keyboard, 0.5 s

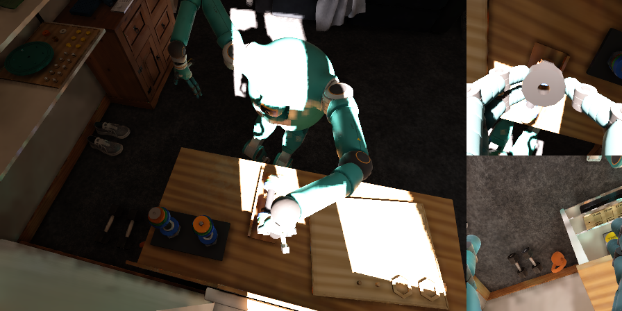R -271 990 924, -1 100 1, 82 1 -57, 126, tips 0 -75 146, 12 74 147, -12 74 147. L 102 871 190, 0 100 1, -100 0 -7, 33, tips 0 26 145, 12 -22 146, -12 -24 147. Base. Camera 1181, -4 88 48, 100 4 0

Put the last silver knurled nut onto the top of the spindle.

L> x15 B 21 -54 0.0
